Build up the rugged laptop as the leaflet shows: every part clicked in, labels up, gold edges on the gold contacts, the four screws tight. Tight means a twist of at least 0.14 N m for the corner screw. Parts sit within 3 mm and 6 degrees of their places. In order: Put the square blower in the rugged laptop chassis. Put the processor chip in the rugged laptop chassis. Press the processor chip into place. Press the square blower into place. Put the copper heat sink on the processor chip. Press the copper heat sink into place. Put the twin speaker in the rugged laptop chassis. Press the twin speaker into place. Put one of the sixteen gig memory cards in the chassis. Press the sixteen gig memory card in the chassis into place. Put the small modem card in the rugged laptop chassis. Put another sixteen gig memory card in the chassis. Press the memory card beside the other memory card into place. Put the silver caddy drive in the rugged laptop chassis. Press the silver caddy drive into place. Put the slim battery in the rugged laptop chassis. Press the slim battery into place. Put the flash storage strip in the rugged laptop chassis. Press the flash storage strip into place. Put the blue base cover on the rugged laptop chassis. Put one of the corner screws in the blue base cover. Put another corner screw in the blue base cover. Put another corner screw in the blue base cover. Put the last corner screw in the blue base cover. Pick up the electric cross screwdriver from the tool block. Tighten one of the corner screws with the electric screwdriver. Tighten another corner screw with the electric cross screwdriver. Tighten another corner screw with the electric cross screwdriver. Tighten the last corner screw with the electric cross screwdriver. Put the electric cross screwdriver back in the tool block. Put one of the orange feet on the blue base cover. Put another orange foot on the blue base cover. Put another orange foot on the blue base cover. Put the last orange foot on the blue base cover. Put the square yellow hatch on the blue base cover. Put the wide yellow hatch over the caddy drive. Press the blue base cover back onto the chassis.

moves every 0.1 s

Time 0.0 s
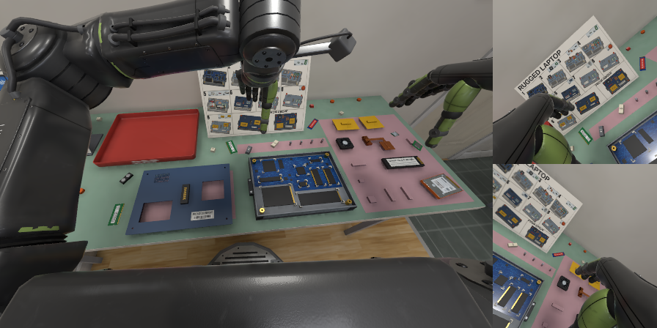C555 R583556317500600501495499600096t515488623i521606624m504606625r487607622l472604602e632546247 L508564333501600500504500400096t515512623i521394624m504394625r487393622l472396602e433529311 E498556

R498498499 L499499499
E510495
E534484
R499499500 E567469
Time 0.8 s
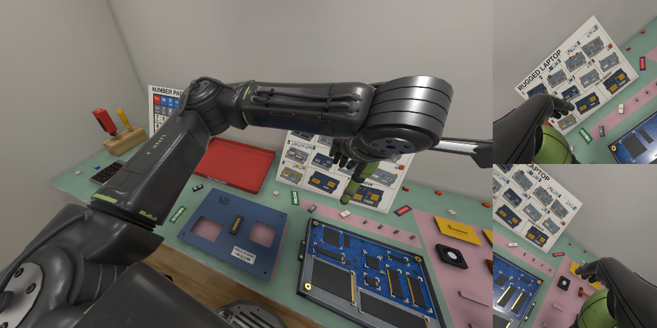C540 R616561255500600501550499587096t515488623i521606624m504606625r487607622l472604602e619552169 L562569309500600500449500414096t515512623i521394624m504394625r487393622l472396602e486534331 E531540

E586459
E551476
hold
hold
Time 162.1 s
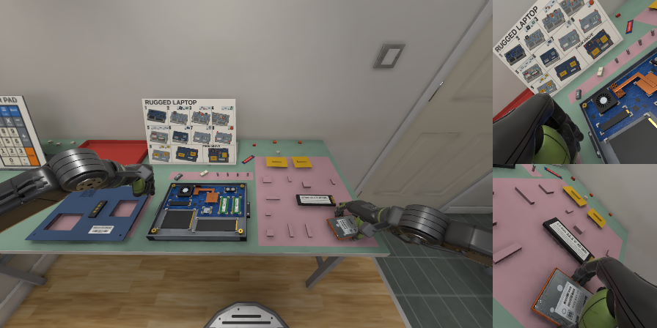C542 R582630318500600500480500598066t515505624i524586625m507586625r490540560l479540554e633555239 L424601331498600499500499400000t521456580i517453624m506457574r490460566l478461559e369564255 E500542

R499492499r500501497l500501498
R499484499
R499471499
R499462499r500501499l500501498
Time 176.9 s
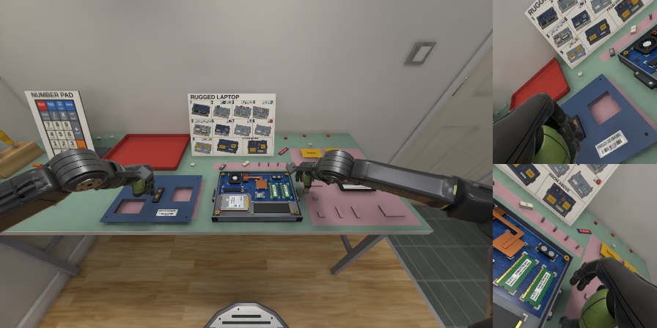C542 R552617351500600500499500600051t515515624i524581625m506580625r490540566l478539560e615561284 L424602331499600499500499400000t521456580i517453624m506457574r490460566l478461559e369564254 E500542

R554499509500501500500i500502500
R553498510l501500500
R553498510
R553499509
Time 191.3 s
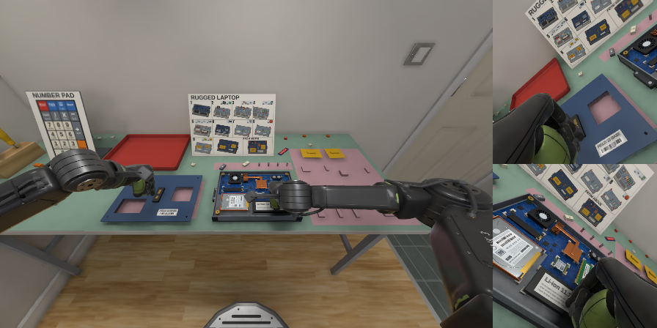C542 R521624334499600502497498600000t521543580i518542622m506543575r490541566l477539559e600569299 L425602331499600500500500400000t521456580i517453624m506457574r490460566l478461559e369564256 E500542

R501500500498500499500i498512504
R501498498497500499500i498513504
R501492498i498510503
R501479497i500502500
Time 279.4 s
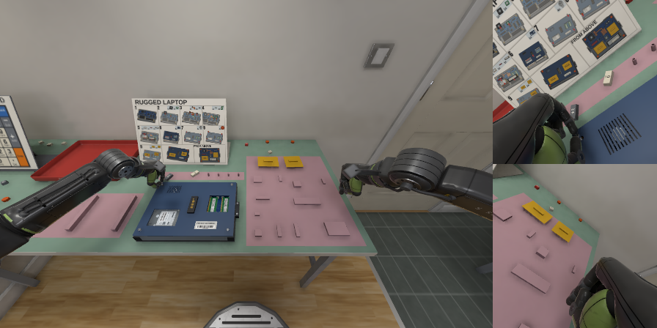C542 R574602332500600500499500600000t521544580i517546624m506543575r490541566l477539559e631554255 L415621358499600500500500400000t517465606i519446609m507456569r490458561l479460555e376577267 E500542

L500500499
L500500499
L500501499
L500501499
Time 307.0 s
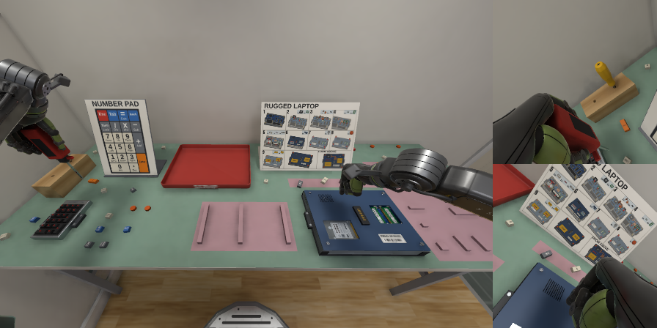C542 R574602332500600500499500600000t521544580i517546624m506543575r490541566l477539559e628554254 L347575354500600500600500500035t515478624i521427625m504428626r488434621l472432609e378550281 E500542

B487437500
B487434500
B487432500
B487432500
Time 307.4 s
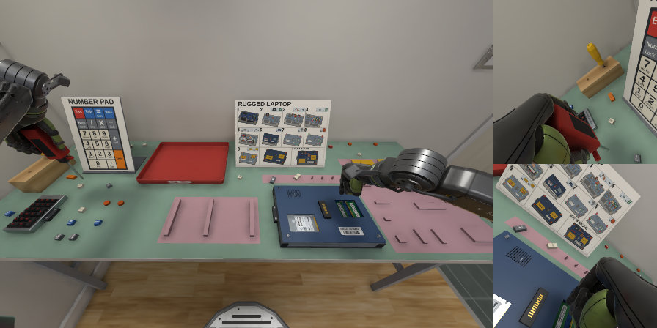C542 R574602332500600500499500600000t521544580i517546624m506543575r490541566l477539559e628555255 L347575354500600500600500500035t515478624i521427625m504428626r488434621l472432609e377550281 E500542

B486431500
B486430501
B486429501
B486430500
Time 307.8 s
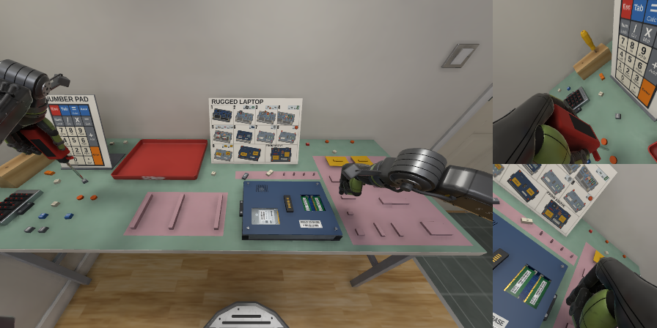C542 R574602332500600500499500600000t521544580i517546624m506543575r490541566l477539559e628555255 L347575354500600500600500500035t515478624i521427625m504428626r488434621l472432609e378550281 E500542

B486432500
B487433500
B487435500
Lt500462485i499521494m501521491 B488439500
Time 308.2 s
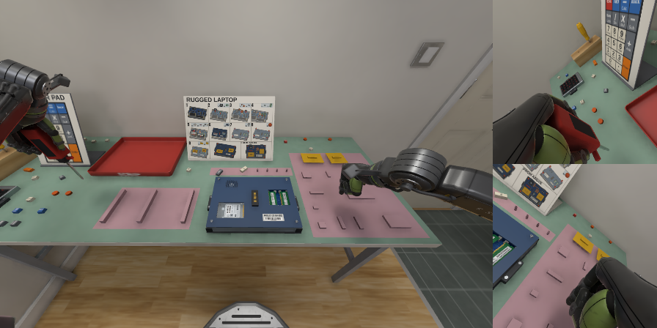C542 R574602332499600500499500600000t521544580i517546624m506543575r490541566l477539559e627555255 L347575354500600500600500500035t515478624i521427625m504428626r488434621l472432609e377550281 E500542

B488442500
B489445500
B490449500
B491454501
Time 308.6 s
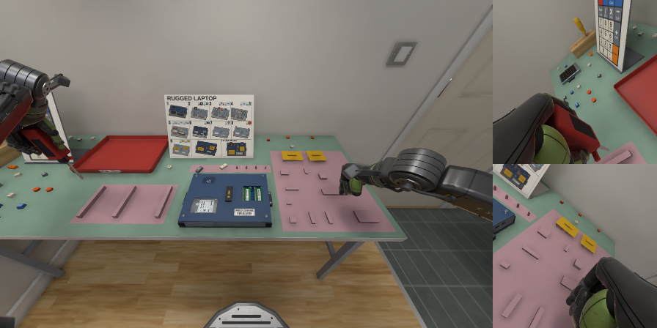C542 R574602332499600500499500600000t521544580i517546624m506543575r490541566l477539559e628555255 L347575354500600500600500500035t515478624i521427625m505428626r488434621l472432609e378550281 E500542

B492459501
B493465500
B494471500
B495476500
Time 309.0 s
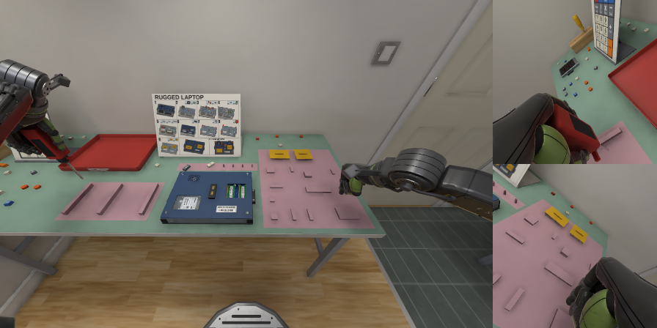C542 R573602332499600500499500600000t521544580i517546624m506543575r490541566l477539559e629555255 L347575354500600500600500500035t515478624i521427625m505428626r488434621l472432609e379550281 E500542

B497482500
B498488500
B499494500
hold
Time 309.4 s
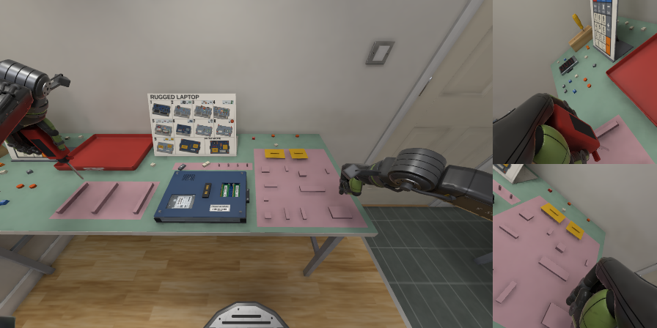C542 R573602332499600500499500600000t521544580i517546624m506543575r490541566l477539559e631555255 L347575354500600500600500500035t515478624i521427625m505428626r488434621l472432609e381550281 E500542

hold
hold
hold
hold
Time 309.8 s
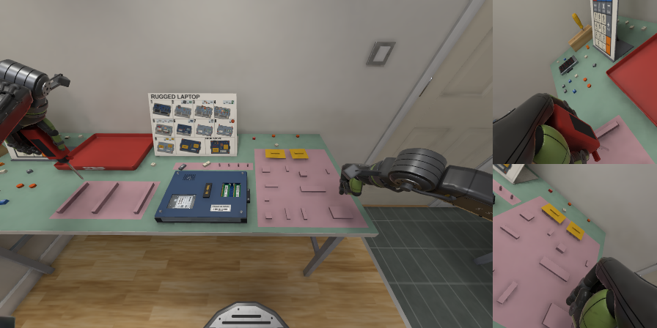C542 R574602332500600500499500600000t521544580i517546624m506543575r490541566l477539559e631555254 L347575354500600500600500500035t515478624i521427625m505428626r488434621l472432609e381550281 E500542

L512498501500508500500
L523499504500515500500
L527500505500518500500
L527500505500518500500t502462485m500522490
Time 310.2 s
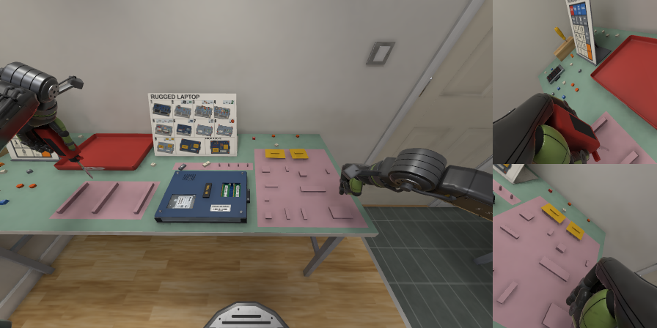C542 R574602332500600500499500600000t521544580i517546624m506543575r490541566l477539559e631555254 L356576356500600500598500478035t515478624i521427625m505428626r488434621l472432609e379552278 E500542

L527500505500518500500
L527499505500518499500
L527500505500518499500
L527500505501518500500
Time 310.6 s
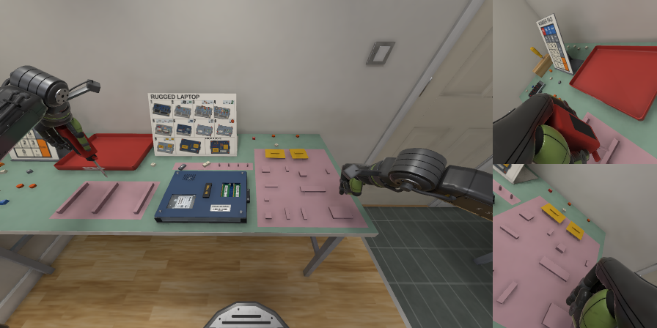C542 R574602332500600500499500600000t521544580i517546624m506543575r490541566l477539559e631555254 L367577359500600500588500453035t515478624i521427625m505428626r488434621l472432609e377554275 E500542

L527500505500518500500
L527500505500518499500
L527499505500518499500e498499498
L526500505500518500500
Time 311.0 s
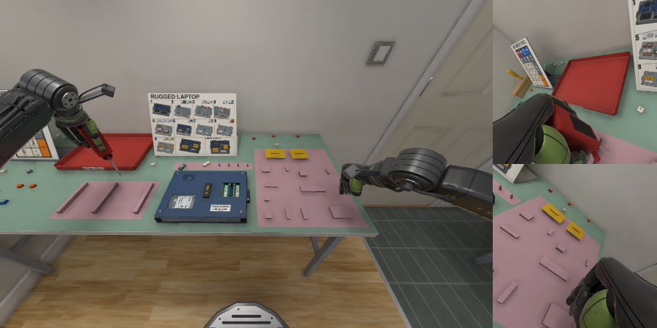C542 R574602332500600500499500600000t521544580i517546624m506543575r490541566l477539559e631554254 L379577362500600500572500431035t515478624i521427625m505428626r488434621l472432609e377554274 E500542

L526499505500518500500
L527500505500518499500
L527500505501518499500
L527500505501518500500
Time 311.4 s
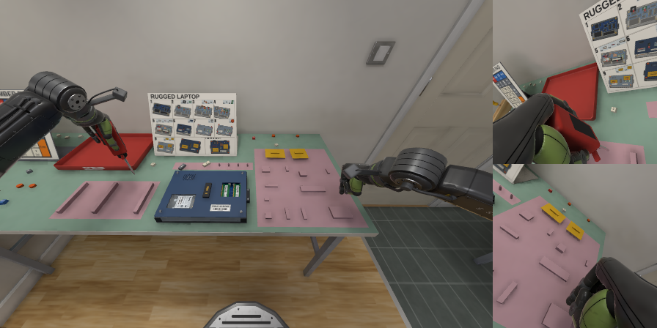C542 R574602332500600500499500600000t521544580i517546624m506543575r490541566l477539559e631554254 L390578364500600501551501414035t515478624i521427625m505428626r488434621l472432609e377555274 E500542

L526500505500518500500
L526499505500518500500
L526499505500518499500
L526500505500518499500
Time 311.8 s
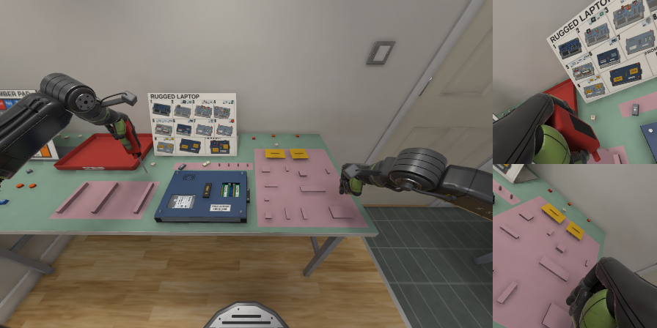C542 R574602332500600500499500600000t521544580i517546624m506543575r490541566l477539559e631554254 L401579367500600500526500403035t515478624i521427625m505428626r488434621l472432609e378556276 E500542

L526500505500518500500
L527500505500518500500
L527500505500518499500e505498507
L526500505500518499500e506498508
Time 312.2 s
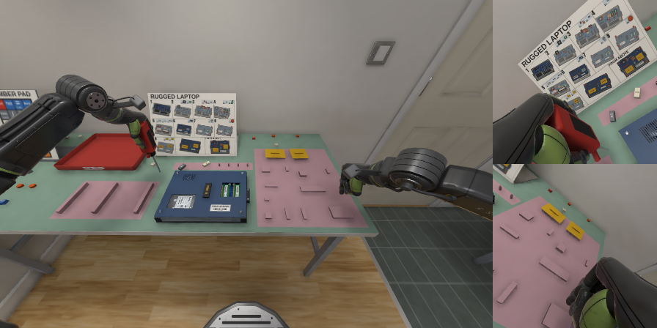C542 R574602332500600500499500600000t521544580i517546624m506543575r490541566l477539559e631555254 L413580370500600500499500400035t515478624i521427625m505428626r488434621l472432609e380557280 E500542

L526499505501518500500
L527500505501518500500
L526500505500518499500
L524500505500517499500
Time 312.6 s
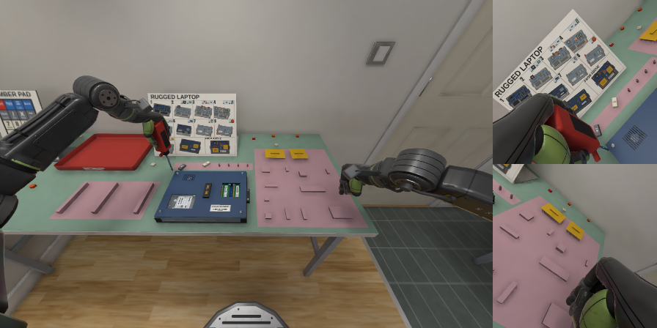C542 R574602332500600500499500600000t521544580i517546624m506543575r490541566l477539559e631555254 L424581373501600500472500404035t515478624i521427625m505428626r488434621l472432609e384558284 E500542

L515499502500510500500
hold
L500497499
hold
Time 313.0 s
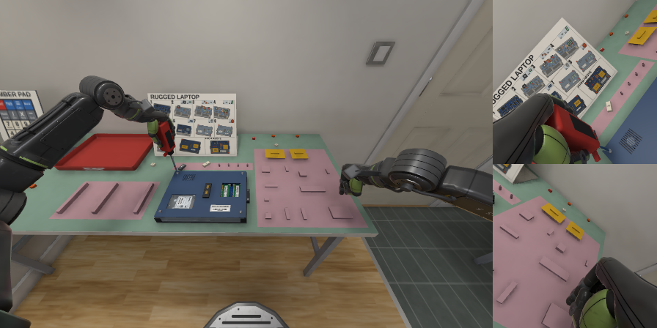C542 R574602332500600500499500600000t521544580i517546624m506543575r490541566l477539559e631554254 L427581373500600500466500406035t515478624i521427625m505428626r488434621l472432609e386558286 E500542

hold
L499500499501501499500
L498502499
L497502499501500499500
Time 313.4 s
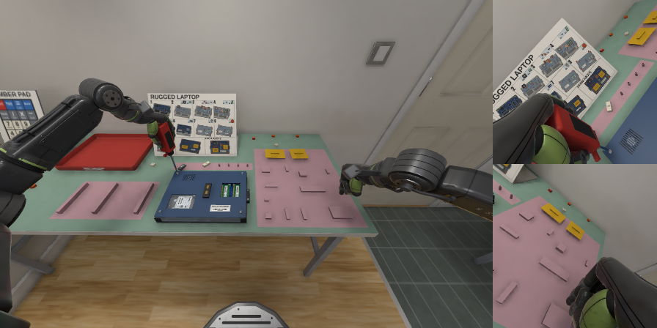C542 R574602332500600500499500600000t521544580i517546624m506543575r490541566l477539559e631555254 L426582373501600501465501406035t515478624i521427625m505428626r488434621l472432609e385559286 E500542

L498502499501500499500
hold
L499499499
hold
hold
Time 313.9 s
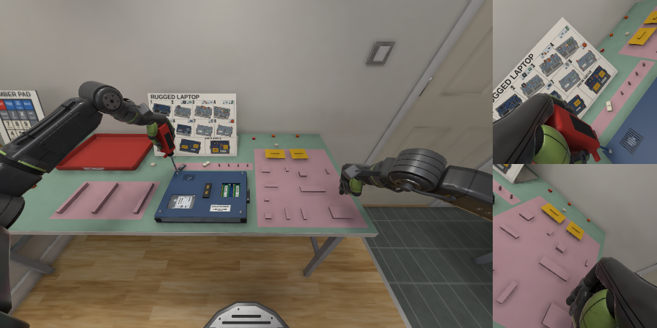C542 R574602332500600500499500600000t521544580i517546624m506543575r490541566l477539559e631555254 L426583373502600502465502406035t515478624i521427625m505428626r488434621l472432609e385560285 E500542

hold
L500501499
L501505499
L501506499499499500500t503462486i500520495m500523490r500503499
L500505499
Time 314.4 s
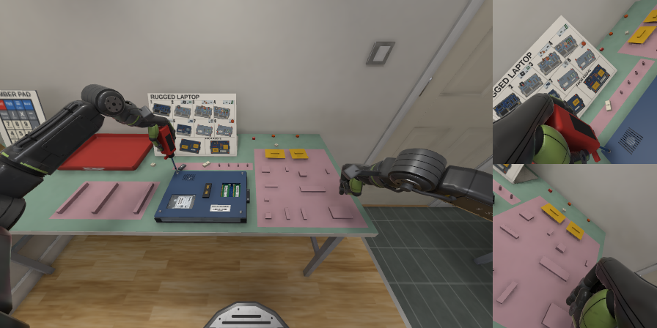C542 R574602332500600500499500600000t521544580i517546624m506543575r490541566l477539559e631555254 L426585374502600501466502406035t515479624i521428625m505429626r487434621l472432609e385560285 E500542

L500505499500500500500
hold
hold
L500504499
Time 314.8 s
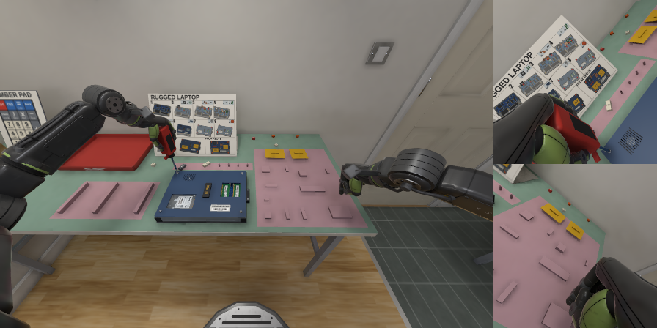C542 R574602332499600500499500600000t521544580i517546624m506543575r490541566l477539559e631555255 L426586374502600502466502406035t515479624i522428625m505429626r487435621l472432609e385561286 E500542

L500503499
hold
L499502499
hold
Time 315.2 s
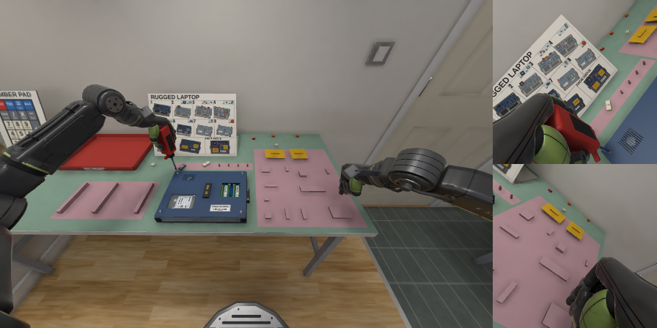C542 R574602332499600500499500600000t521544580i517546624m506543575r490541566l477539559e631555255 L426585374502600501466502406035t515479624i522428625m505429626r487435621l472432609e385560286 E500542

hold
hold
hold
L500501498
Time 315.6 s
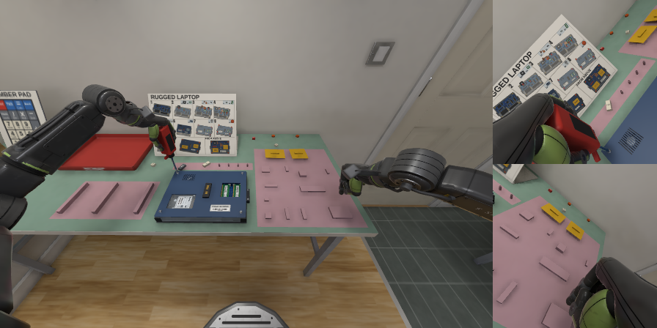C542 R574602332500600500499500600000t521544580i517546624m506543575r490541566l477539559e631555255 L426586374502600501466502406035t515479624i522428625m505429626r487435621l472432609e385560286 E500542

hold
hold
hold
L500502499
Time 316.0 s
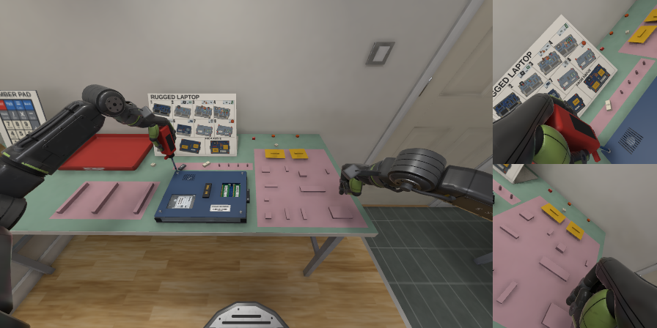C542 R574602332500600500499500600000t521544580i517546624m506543575r490541566l477539559e631555255 L426586374502600501466502406035t515479624i522428625m505429626r487435621l472432609e385560285 E500542

L500503499
hold
L500504499
hold
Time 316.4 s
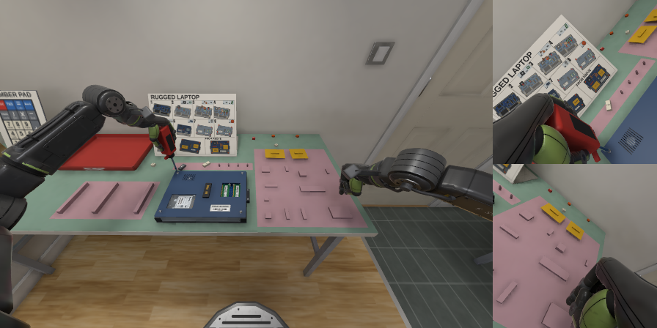C542 R574602332499600500499500600000t521544580i517546624m506543575r490541566l477539559e631555255 L426586374502600502466502406035t515479624i522428625m505429626r487435621l472432609e385561286 E500542

hold
hold
L499505499
hold
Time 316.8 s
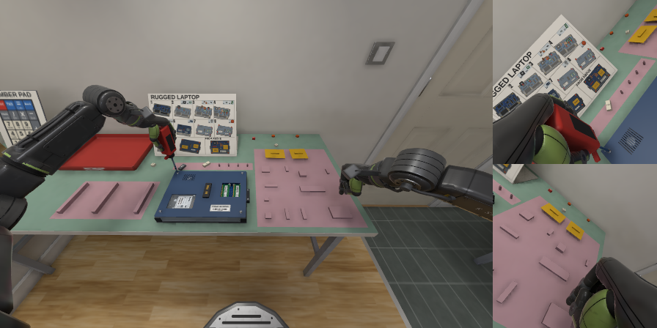C542 R574602332499600500499500600000t521544580i517546624m506543575r490541566l477539559e631555255 L426586374502600502466502406035t515479624i522428625m505429626r487435621l472432609e385561286 E500542

hold
hold
hold
hold
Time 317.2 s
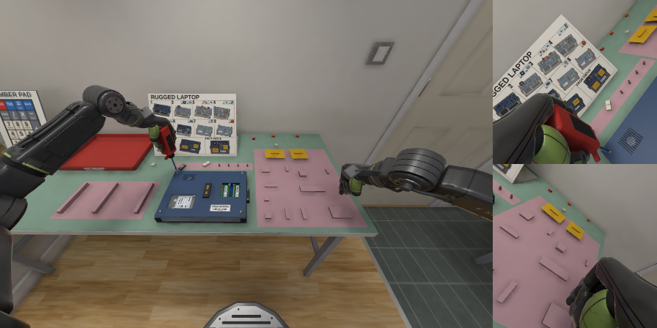C542 R574602332499600500499500600000t521544580i517546624m506543575r490541566l477539559e631555255 L426586374502600501466502406035t515479624i522428625m505429626r487435621l472432609e385561286 E500542

hold
hold
Lm500523489r501503500
hold
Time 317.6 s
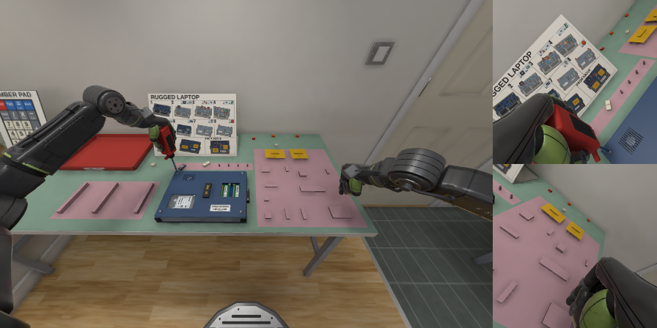C542 R574602332499600500499500600000t521544580i517546624m506543575r490541566l477539559e631555255 L426586374502600501466502406035t515479624i522428625m504429625r487435621l472432609e385561286 E500542

L500505499
Lr501500500
hold
hold
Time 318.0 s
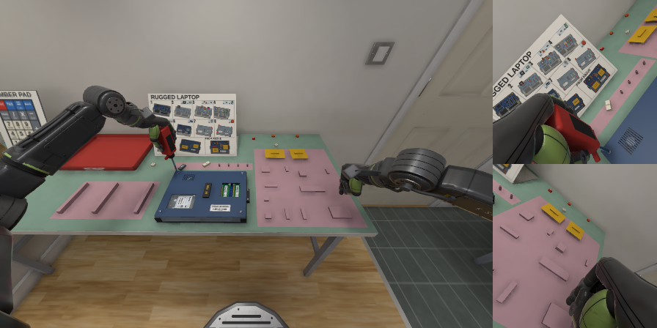C542 R574602332499600500499500600000t521544580i517546624m506543575r490541566l477539559e631555255 L426586374502600501466502406035t515479624i522428625m504429625r488434622l472432609e385561286 E500542

Lr500503499
hold
hold
hold
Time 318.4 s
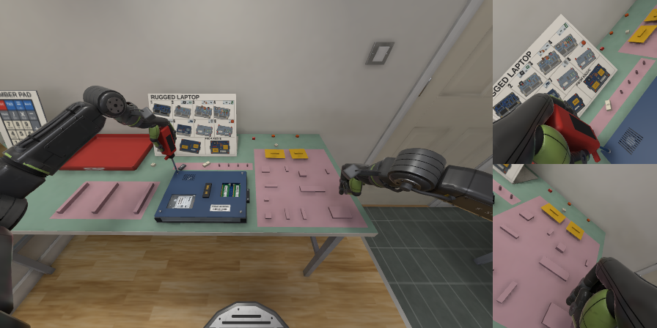C542 R574602332499600500499500600000t521544580i517546624m506543575r490541566l477539559e631555255 L426586374502600501466502406035t515479624i522428625m504429625r487435622l472432609e385561286 E500542

hold
hold
hold
hold
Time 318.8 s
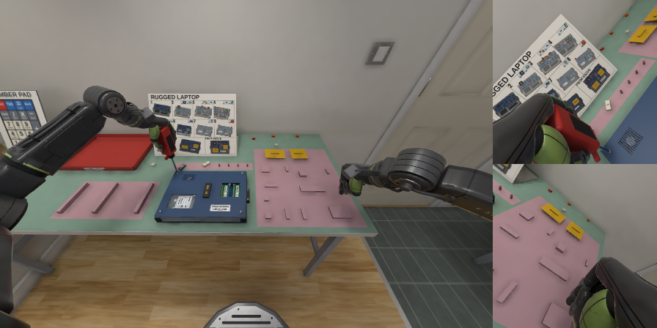C542 R574602332499600500499500600000t521544580i517546624m506543575r490541566l477539559e631555255 L426586374502600501466502406035t515479624i522428625m504429625r487435622l472432609e385561286 E500542

hold
hold
L499505498
hold
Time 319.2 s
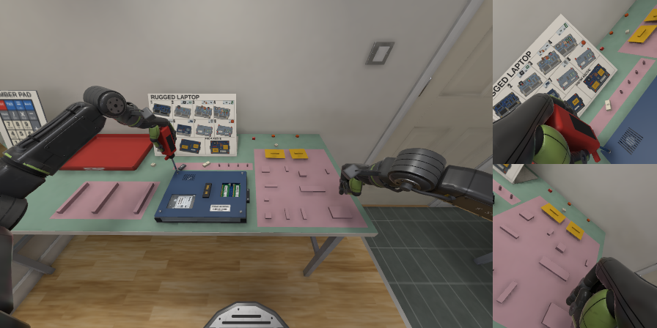C542 R574602332499600500499500600000t521544580i517546624m506543575r490541566l477539559e631555255 L426586374502600501466502406035t515479624i522428625m504429625r487435622l472432609e385561285 E500542

hold
hold
hold
L500504499
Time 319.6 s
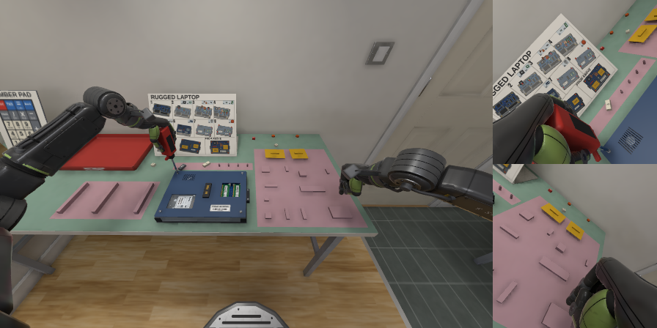C542 R574602332499600500499500600000t521544580i517546624m506543575r490541566l477539559e631555255 L426586374502600502467502406035t516479624i522427625m503429625r487435621l472432609e385561285 E500542

Li499520494r501501500
Lt499461485r500499500
hold
Lt492461485m502519490r500501500
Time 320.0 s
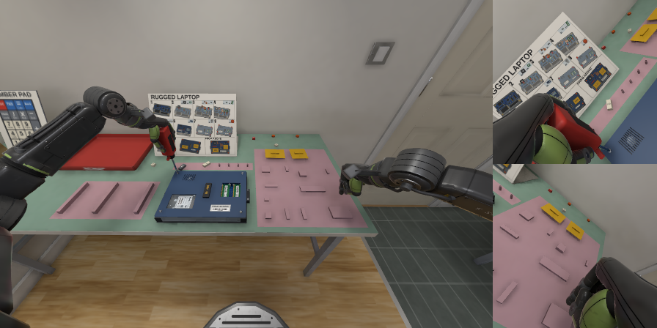C542 R574602332500600500499500600000t521544580i517546624m506543575r490541566l477539559e631555255 L425586374502600501468502405034t522479624i520427625m503432625r488435621l472432609e385561285 E500542

Lt491461485r500504499
hold
Lt490461485r500499500
hold
Lt489461485
L501501499t488461485r500501500
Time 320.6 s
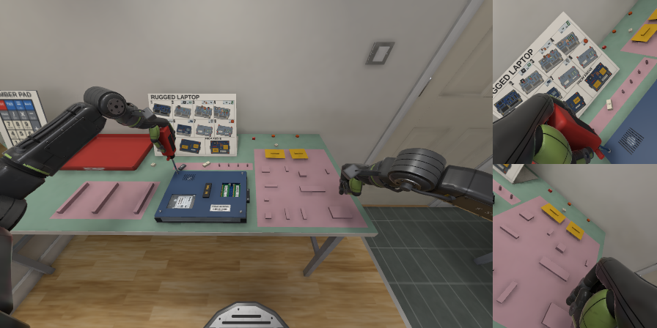C542 R574602332499600500499500600000t521544580i517546624m506543575r490541566l477539559e631555255 L425587374502600501469502405034t522479624i520427625m503432624r488436621l472432609e385561285 E500542

L501497499
L501496499500499500500
L501495499500494500500
L500495498500492500500r500499500
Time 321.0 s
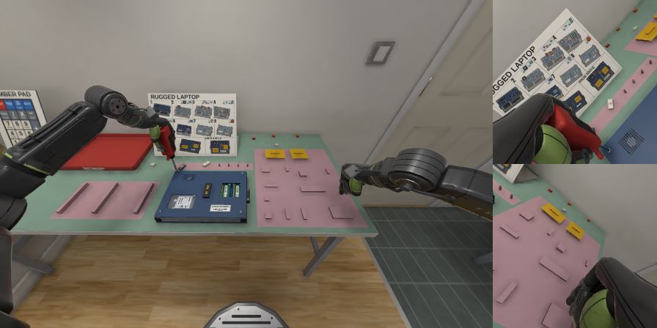C542 R574602332500600500499500600000t521544580i517546624m506543575r490541566l477539559e631555254 L426586374502600501474501403035t520479624i520427625m503431625r488436621l472432609e385561285 E500542

L500495499501491500500
L500494499501491500500t491462485r500502499
L500493499501492500500r501505498
L500490499501495500500t493462485i500520495r501507498
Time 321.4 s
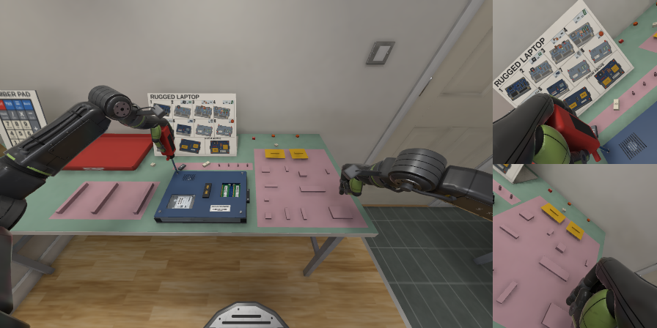C542 R574602332500600500499500600000t521544580i517546624m506543575r490541566l477539559e631554254 L426586373503600501488501401035t514479624i521427625m504429625r487434621l472432609e385560285 E500542

L499486499
L500486499501500501500
Lt508459484i499519494m501515496r500506498
Lt512458484
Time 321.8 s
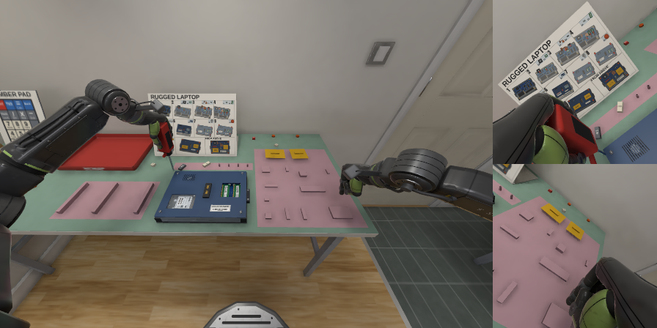C542 R574602332500600500499500600000t521544580i517546624m506543575r490541566l477539559e631554254 L426583374502600502490502401035t510480624i521429625m504429625r487433622l472432609e385559286 E500542

hold
hold
Lt504460484i500522494m500517494r501503499
Lt503460484r501501500
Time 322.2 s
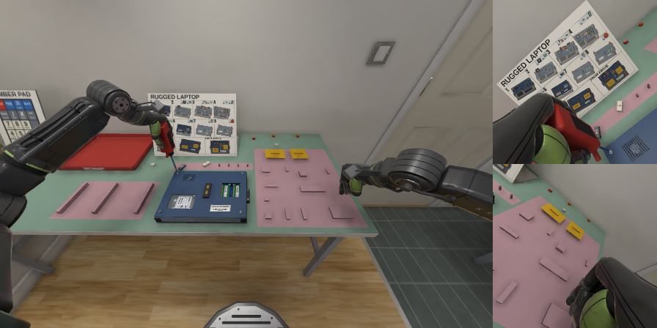C542 R574602332500600500499500600000t521544580i517546624m506543575r490541566l477539559e631555254 L426583374502600502490502401035t516479624i521427625m504429626r487436621l472432609e385559286 E500542

L500498498
hold
hold
L499498476500504500500
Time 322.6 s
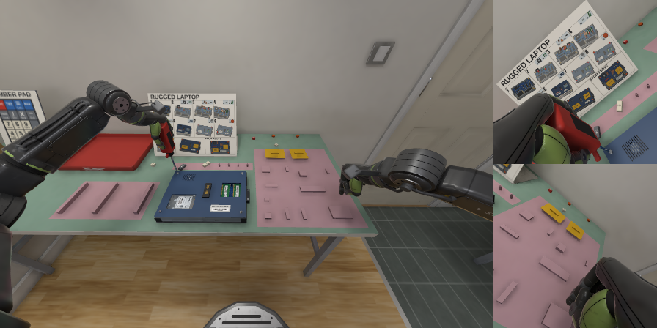C542 R574602332500600500499500600000t521544580i517546624m506543575r490541566l477539559e631555254 L426583373502600502489502401035t516478624i522427625m504429626r488435621l472432609e385559285 E500542

L499497454500507500500t502460484
L498496444500508500500
L499496444499508499500
L499497445499508499500
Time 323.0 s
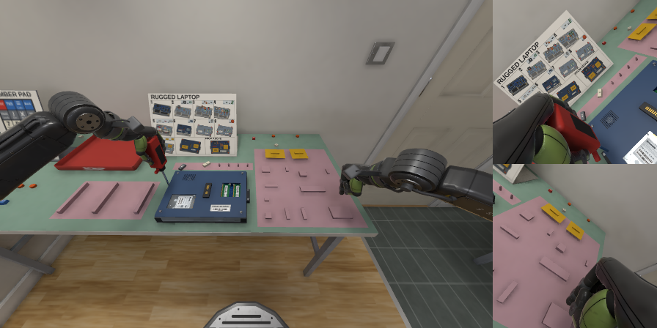C542 R574602332500600500499500600000t521544580i517546624m506543575r490541566l477539559e631555254 L426583350502600502478502403035t515479624i522427625m504429626r488435621l472432609e375560271 E500542

L500498446499509500500
L500497446499509500500
L500497449499508500500
L500497467t501460484r501503499
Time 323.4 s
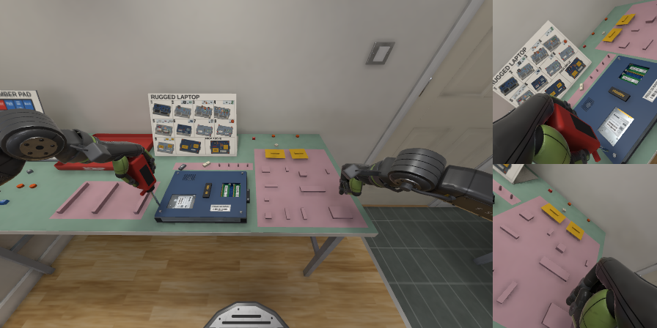C542 R574602332500600500499500600000t521544580i517546624m506543575r490541566l477539559e631555255 L426583328502600501466502406035t515479624i522427625m504429626r488435621l472432609e368556252 E500542

L500498487
hold
hold
hold
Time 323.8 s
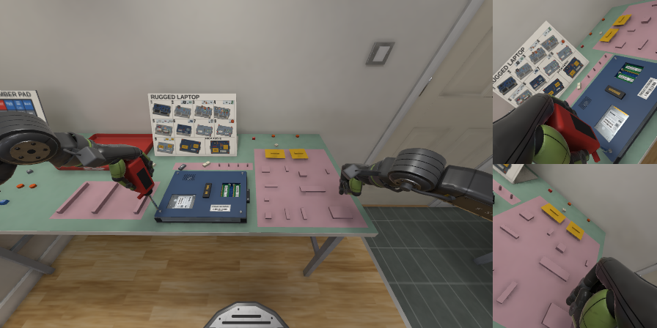C542 R574602332500600500499500600000t521544580i517546624m506543575r490541566l477539559e631555255 L426583327502600500466501406035t514479624i522428625m504428626r488435621l472432609e367556249 E500542

L500498499500501500500
L500498499500501499500
L500500499501500498500
L500501500501500498500
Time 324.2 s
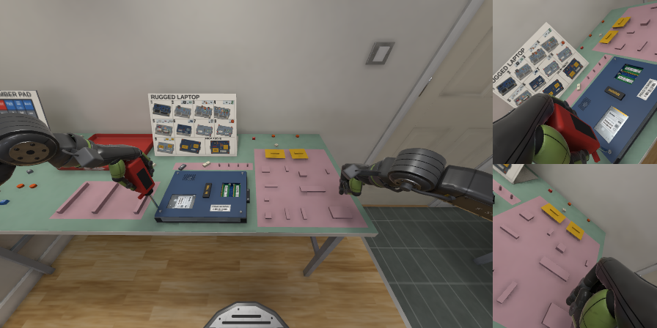C542 R574602332500600500499500600000t521544580i517546624m506543575r490541566l477539559e631555255 L426583327504600501466502406035t514479624i522428625m504428626r488435621l472432609e367556249 E500542

hold
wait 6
L501499499
L501502499m500518493
L501505498
